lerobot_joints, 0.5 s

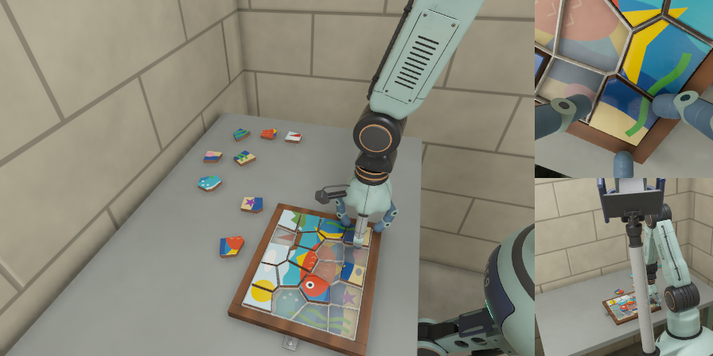R joints 5 21 136 2 15 84, 315 -31 36, 1 0 -100, -1 -100 0, 57, tips 0 -37 143, 30 17 144, -32 18 143. Torso joints 276. Base. Camera 315 467 580, 29 -71 -64, -94 -33 -5
{"j1.pos": 5.2, "j2.pos": 21.0, "j3.pos": 135.9, "j4.pos": 1.9, "j5.pos": 14.9, "j6.pos": 83.6, "grip.pos": 40, "thumb_x.pos": 0.0, "thumb_y.pos": -37.3, "thumb_z.pos": 142.8, "index_x.pos": 30.4, "index_y.pos": 17.0, "index_z.pos": 144.4, "middle_x.pos": -32.4, "middle_y.pos": 18.3, "middle_z.pos": 143.3, "t1.pos": 275.7, "forward.pos": 0.0, "left.pos": 0.0, "turn_left.pos": 0.0}

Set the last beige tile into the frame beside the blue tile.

{"j1.pos": 7.9, "j2.pos": 19.9, "j3.pos": 133.2, "j4.pos": 4.0, "j5.pos": 19.2, "j6.pos": 78.0, "grip.pos": 40, "thumb_x.pos": 0.0, "thumb_y.pos": -35.3, "thumb_z.pos": 136.5, "index_x.pos": 32.7, "index_y.pos": 18.8, "index_z.pos": 138.3, "middle_x.pos": -30.9, "middle_y.pos": 18.0, "middle_z.pos": 136.4, "t1.pos": 275.6, "forward.pos": 0.0, "left.pos": -0.1, "turn_left.pos": 0.0}
